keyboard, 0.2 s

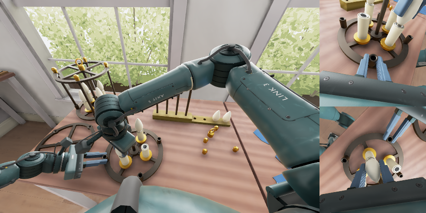R -140 393 217, -11 99 8, -82 -14 56, 33. L -233 481 227, 80 50 33, 38 0 -93, 20. Base. Camera 514, 0 66 75, 100 0 0

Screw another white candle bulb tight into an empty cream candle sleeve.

R> e23 x6 L> x5
